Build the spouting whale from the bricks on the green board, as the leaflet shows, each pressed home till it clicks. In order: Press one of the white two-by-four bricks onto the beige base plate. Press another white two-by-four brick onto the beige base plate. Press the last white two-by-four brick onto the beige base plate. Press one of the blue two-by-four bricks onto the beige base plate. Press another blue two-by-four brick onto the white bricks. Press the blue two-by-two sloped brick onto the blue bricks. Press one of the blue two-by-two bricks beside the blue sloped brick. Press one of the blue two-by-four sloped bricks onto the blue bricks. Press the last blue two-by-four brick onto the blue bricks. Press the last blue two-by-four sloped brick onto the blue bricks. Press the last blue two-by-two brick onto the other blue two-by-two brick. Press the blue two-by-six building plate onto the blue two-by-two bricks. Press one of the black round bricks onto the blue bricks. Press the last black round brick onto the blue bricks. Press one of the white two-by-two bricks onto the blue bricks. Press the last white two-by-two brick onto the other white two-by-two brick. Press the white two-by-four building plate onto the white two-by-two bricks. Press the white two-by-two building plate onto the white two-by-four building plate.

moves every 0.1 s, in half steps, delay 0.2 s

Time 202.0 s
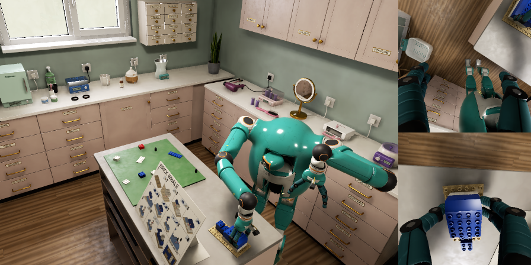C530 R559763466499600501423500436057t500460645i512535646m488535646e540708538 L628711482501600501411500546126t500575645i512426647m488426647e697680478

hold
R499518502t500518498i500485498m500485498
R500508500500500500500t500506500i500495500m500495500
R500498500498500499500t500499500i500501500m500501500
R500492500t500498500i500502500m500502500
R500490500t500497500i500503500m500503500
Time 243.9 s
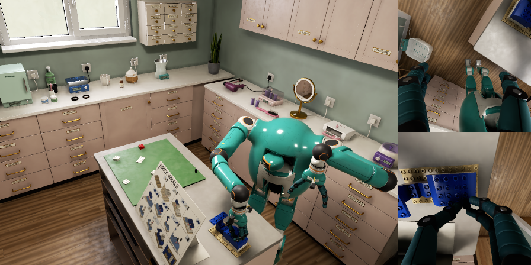C530 R552755465502600494564494424012t500485645i512517647m488511646e534705541 L628711482500600500411500546126t500575645i512426647m488426647e697680478

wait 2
R500500500i500499500
R500496500
R500484500
R500474500502500501500
R501480496508500502500
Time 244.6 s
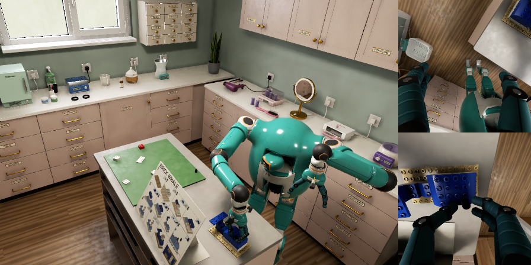C530 R552755465502600494564494424024t500479645i512520646m488520646e534705541 L628711482500600500411500546126t500575645i512426647m488426647e697680478

R502492494511500504500
hold
R501500498
hold
hold
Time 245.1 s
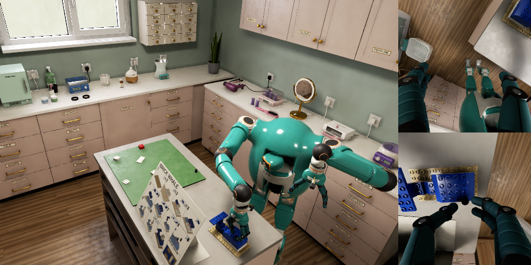C530 R553751464501600500564499423024t500479645i512520646m488520646e539701538 L628711482500600500411500546126t500575645i512426647m488426647e697680478

Rt500504500i500496500m500497500
Rt500505500m500496500
Ri500496500
Rt500505500i500496500m500496500
Rt500505500i500496500m500496500
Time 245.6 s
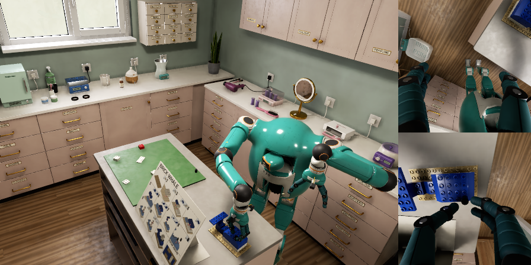C530 R553751464500600500564500423020t500482645i512518646m488519646e539701537 L628711482500600500411500546126t500575645i512426647m488426647e697680478

Rt500505500i500496500m500496500
Rt500505500i500496500m500496500
Rt500505500i500496500m500496500
Rt500505500i500496500m500496500
Rt500505500i500495500m500496500
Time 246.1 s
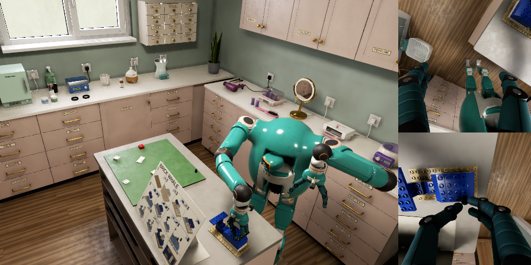C530 R553751464500600500564500423007t500489645i512513646m488513646e539701537 L628711482500600500411500546126t500575645i512426647m488426647e697680478

Ri500495500m500496500
Ri500495500m500496500
Ri500496500m500496500
Rt500502499i500498499m500499499
Rt500506497i500496498m500497498
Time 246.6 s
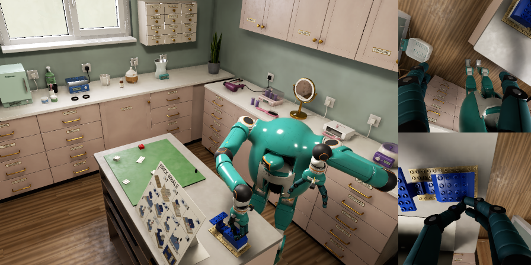C530 R553751464500600500564500423000t500495645i512507647m488508646e539701538 L628711482500600500411500546126t500575645i512426647m488426647e697680478

Rm500498499
Rt500505498
Rt500502499i500499499m500499500
R500502500m500499500
R500504500502500501500
R500512500
R499518502
R499522504
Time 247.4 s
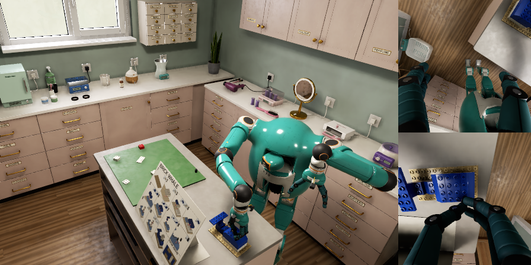C530 R553751464500600500564500423000t500496645i512505646m488506646e540701537 L628711482500600500411500546126t500575645i512426647m488426647e697680478

R499524504t500510495i500493498m500493497
Rt500511495
Rt500512494i500492498m500492496
hold
hold
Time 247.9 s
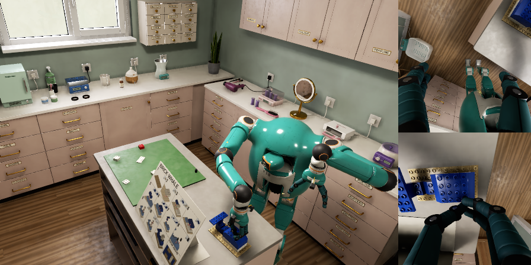C530 R553752464500600500564500423000t500497644i512503644m488505645e540702537 L628711482501600501411500546126t500575645i512426647m488426647e697680478

R502518501t500513493i500491497m500492496
R502514501
R502510501t500515492i500490497m500491496
R502504501500500500500
R502496501t500516491i500489496m500490495
R500488500t500517491m500490495
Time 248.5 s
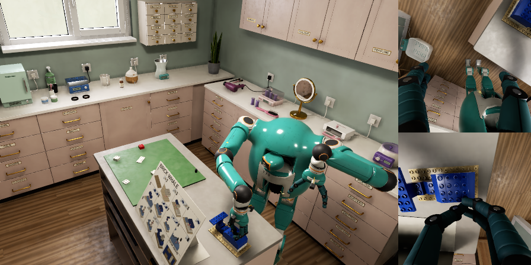C530 R552752464500600500564500423000t500497644i512503644m488504645e540702537 L628711482501600500411500546126t500575645i512426647m488426647e697680478

R500488500m500489495
R500494500t500515491
Rt500516490i500487494m500489494
Rm500488494
R499500502
R491492516t500508494i500494496m500495496
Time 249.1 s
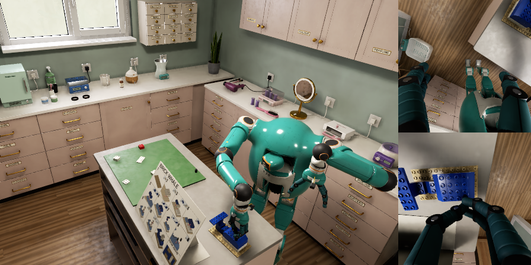C530 R553750464500600500564500423000t500499644i512503645m488504645e540701537 L628711482500600500411500546126t500575645i512426647m488426647e697680478

R478484535t500491500i500508500m500508500
R461484561500502500500t500484501i500515501m500516501
R447492586t500482502i500517502m500517502e404510568
R438500602t500483502i500515502m500514502
R433502611503502499500m500507501
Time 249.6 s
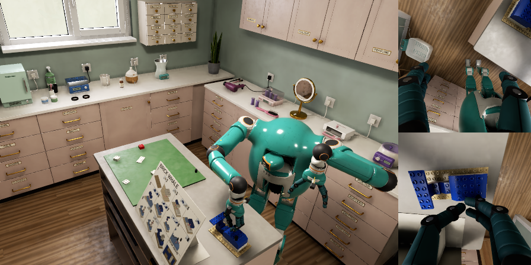C530 R547747474500600499564500423005t500490644i512511645m488512645e530702543 L628711482500600500411500546126t500575645i512426647m488426647e697680478

R432506612t500495501i500504501e411494606
R431508614503502499500i500501500e419484614
R431510614503502499500e433490617
R431512616e444492621
R431512614501502498500
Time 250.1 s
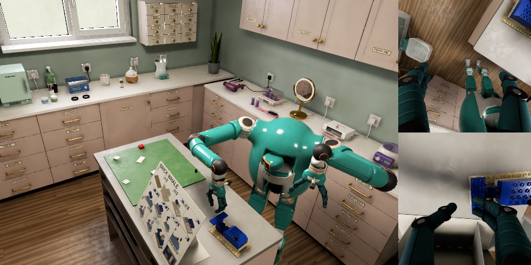C530 R529748504500600500563500422028t500477646i512522647m488522646e505702570 L628711482500600500411500546126t500575645i512426647m488426647e697680478

R432512612
R432512612502502501500
R432512612502502501500
R434512613
R440512615501502498500
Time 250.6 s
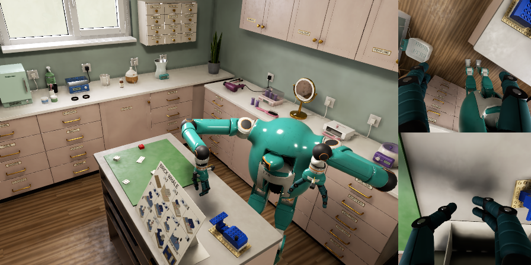C530 R511751535500600499561500421028t500477646i512522646m488522646e494698604 L628711482500600500411500546126t500575645i512426647m488426647e697680478

R450512622
R466512625502502501500
R488510627502502501500
R507510626e578390576
R527510622500502500500e585402563
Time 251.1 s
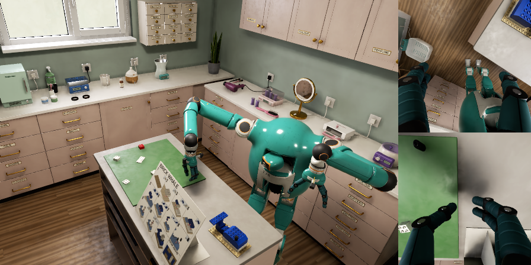C530 R498754567500600500560500420028t500477646i512522646m488522646e501678637 L628711482500600500411500546126t500575645i512426647m488426647e697680478

R538510615
R535512591
R527514566
R515518537
R507520517
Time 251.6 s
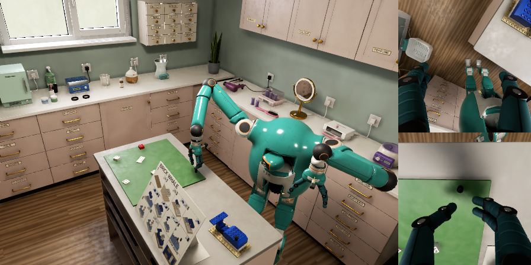C530 R506757596499600500559500420028t500477646i512522646m488522646e523653652 L628711482500600500411500546126t500575645i512426647m488426647e697680478

hold
R499504502
hold
hold
hold
R500526500
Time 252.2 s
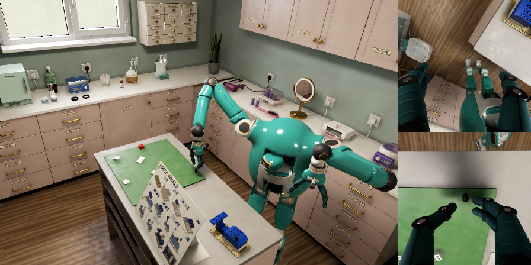C530 R507760600500600500560500420028t500477646i512522646m488522646e525652653 L628711482500600500411500546126t500575645i512426647m488426647e697680478

R500548500
R499536497
R498512499
R500500500
hold
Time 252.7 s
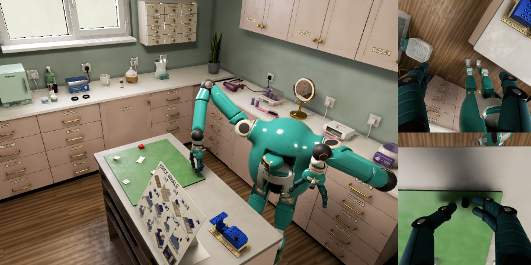C530 R507767600500600500560500420028t500477646i512522646m488522646e520655650 L628711482501600500411500546126t500575645i512426647m488426647e697680478

Rt500505500i500496500m500496500
R500508500t500506500i500495500
R500516500m500495500
R500512500t500506500i500495500m500495500
Rt500506500i500495500m500495500
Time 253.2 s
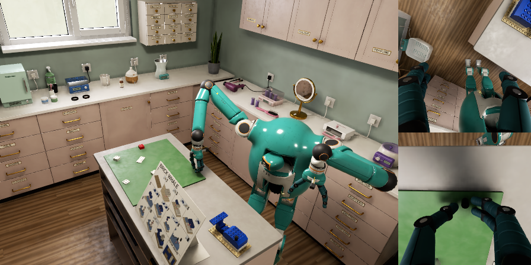C530 R507768600500600500560500420021t500481646i512519646m488519646e520655650 L628711482500600500411500546126t500575645i512426647m488426647e697680478

R500500500t500506500i500495500m500495500
Rt500506500i500495500m500495500
Rt500506500i500495500m500495500
Rt500501499i500500499m500495500
Rt500500499i500500499m500498500
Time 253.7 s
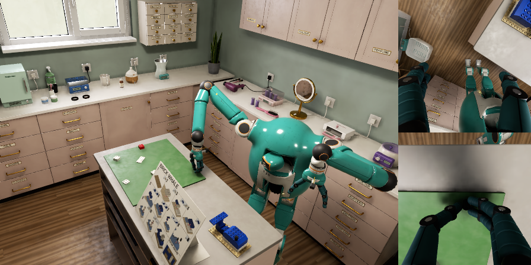C530 R507769600500600500559500420009t500487646i512514647m488513646e519656649 L628711482500600500411500546126t500575645i512426647m488426647e697680478

Rt500506497i500495498m500498499
Rt500511496i500492498m500496498
hold
R500496500m500495498
R500478500t500508497i500492497
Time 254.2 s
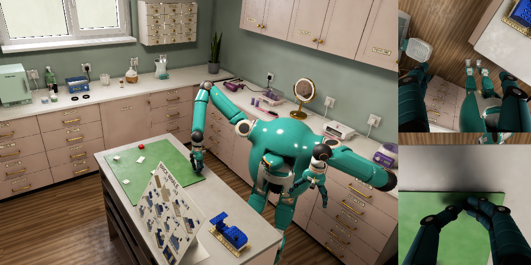C530 R507769600500600500560500420005t500490645i512513647m488511647e519656649 L628711482500600500411500546126t500575645i512426647m488426647e697680478

R501458492i500491497
R507448460
R513450422
R518464392
R523478377t500509496m500494497
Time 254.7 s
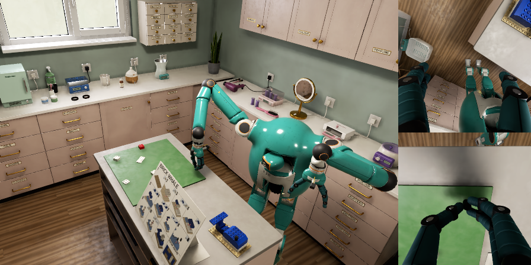C530 R508760594499600500559500420005t500490646i512513647m488511647e522654651 L628711482500600500411500546126t500575645i512426647m488426647e697680478

R534484375500498500500t500510496i500490496m500493497
R543484375i500489496
R550484378500498500500t500511495e430628387 Le500500500
R556484379t500509496i500490496m500494498
R560484381500498500500m500495498
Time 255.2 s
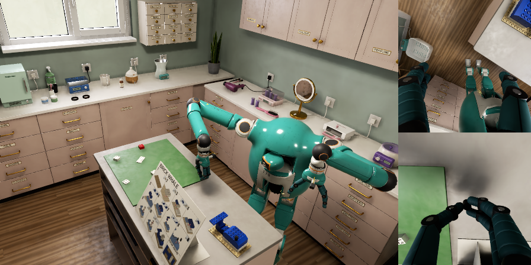C530 R517754561500600500560500420004t500490646i512513647m488510646e501679636 L628711482501600500411500546126t500575645i512426647m488426647e697680478

R562484381500496500500
R562484381
R562484381
R561486383497498501500
R563486384e549500375
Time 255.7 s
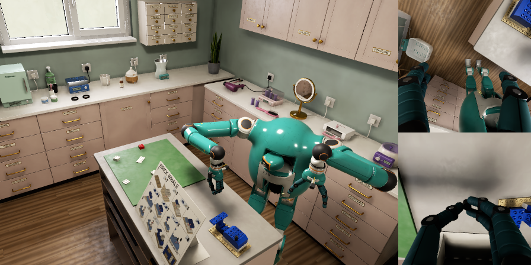C530 R533749529500600501562500421004t500490646i512513647m488510646e495701597 L628711482501600500411500546126t500575645i512426647m488426647e697680478

R563488384498498499500t500510496i500489496m500494498e557476384
R562488381498498499500m500493497e567474389
R560490381498496499500
R561496383
R556504394
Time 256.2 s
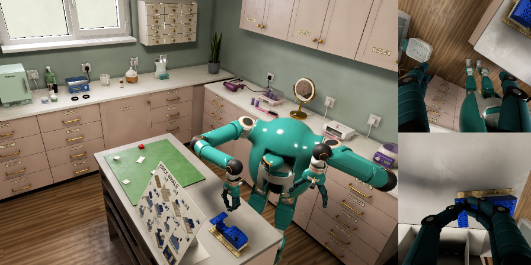C530 R549745497500600501563501422004t500490646i512513647m488510646e509700563 L628711482501600500411500546126t500575645i512426647m488426647e697680478

R546508412497498501500
R534512435
R519516460
R507520479t500509496i500490496m500496498
R501518492t500507497i500491497m500497499
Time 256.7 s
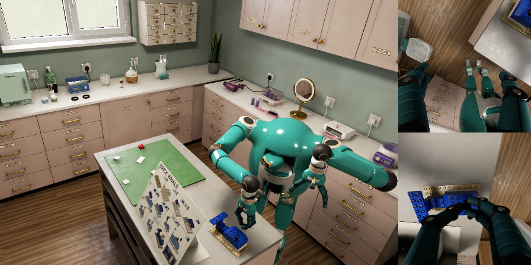C530 R561746474500600501564501423004t500490646i512513647m488510646e532699542 L628711482501600500411500546126t500575645i512426647m488426647e697680478

R498514499
R500508500498500499500
R500504500
hold
hold
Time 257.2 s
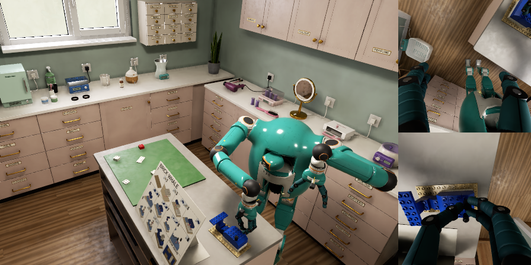C530 R562750472500600500564500423004t500490646i512513647m488510646e534701540 L628711482500600500411500546126t500575645i512426647m488426647e697680478

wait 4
R498504506497500495500
R495506509495500490500
R496506507
R499506502499500497500
R503508499
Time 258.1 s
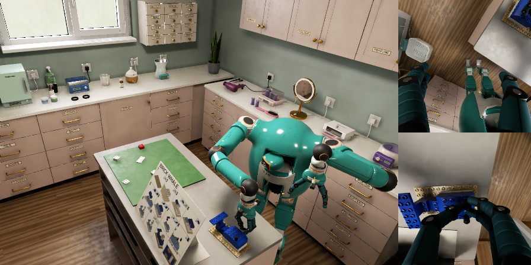C530 R562751472502600498564497423004t500490646i512513647m488510646e531702542 L628711482500600500411500546126t500575645i512426647m488426647e697680478

R500510500
R500510500
R500508500
R500508500
R500510500
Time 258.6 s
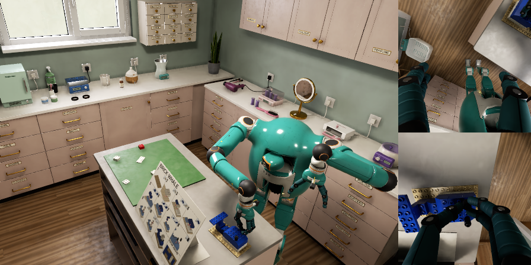C530 R562753473505600497564495424004t500490646i512513647m488510646e530704543 L628711482500600500411500546126t500575645i512426647m488426647e697680478

R500510500
R499510502
R499510502t500508497i500489495m500495498
R500508500t500509496i500488495
R500508500502500501500t500510496m500494498
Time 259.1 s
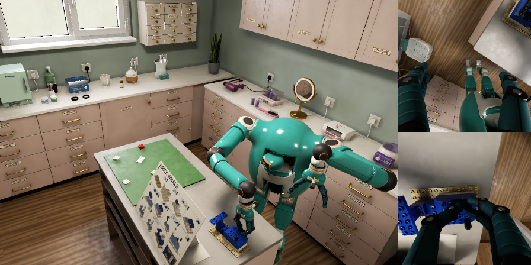C530 R562755473505600497564495424004t500490646i512513647m488510646e530705543 L628711482500600500411500546126t500575645i512426647m488426647e697680478

hold
Ri500488495
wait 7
R499510502
R499512502
hold
hold
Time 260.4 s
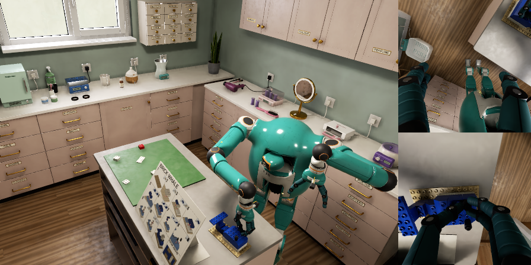C530 R562755473504600498564495424003t500491645i512513647m488510646e530705543 L628711482500600500411500546126t500575645i512426647m488426647e697680478

hold
R500508500
R500504500
R500500500
R500498500
R500498500498500499500
Rt500506497i500490496m500497499
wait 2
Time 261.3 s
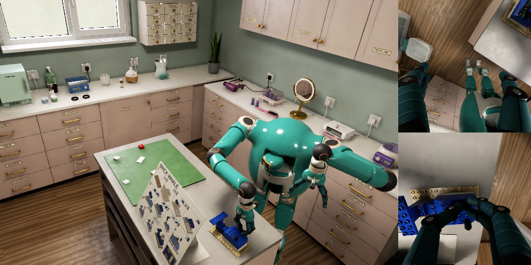C530 R562755473504600497564495424004t500490646i512513647m488509646e530705543 L628711482500600500411500546126t500575645i512426647m488426647e697680478

Rt500505498i500493497m500498499
Rt500502499i500498499m500499499
Rt500499500i500501500m500501500
Rt500498500i500502500m500502500
Rt500497500i500503500m500504500
Rt500496500i500504500m500505500
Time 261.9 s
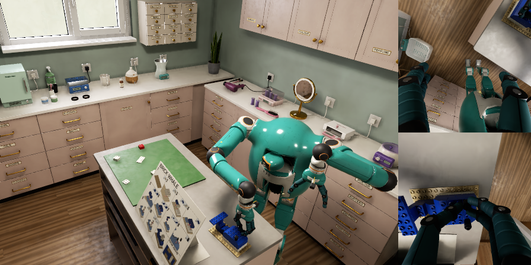C530 R562755473504600497564495424006t500489646i512514647m488510646e530705543 L628711482500600500411500546126t500575645i512426647m488426647e697680478

Rt500491500i500509500m500510501
Ri500506500m500507501
Ri500502500
hold
hold
